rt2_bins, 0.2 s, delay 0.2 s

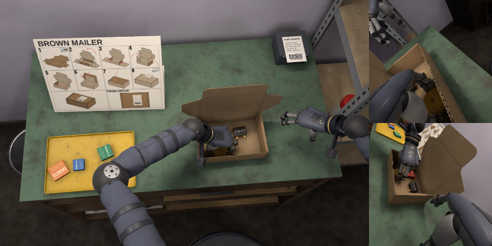R 525 -221 122, 5 7 -100, 63 77 9, 96, tips 15 -12 123, 24 105 124, 7 106 125, -10 40 66, -21 39 60. L 512 36 18, 0 0 -100, -1 100 0, 54, tips 15 -11 124, 24 -80 126, 6 -80 125, -10 -43 56, -22 -41 51. Base. Camera 145 201 1266, 36 -3 -93, -8 -100 0

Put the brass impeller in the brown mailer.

0 128 128 128 128 128 128 1 128 128 128 128 128 128 128 128 128 128 128 128 128 128 128 128 128 128 128 128 128 85 128 131 128 128 125 128 128 125 128 128 128 128 128 128 128 128 128 128
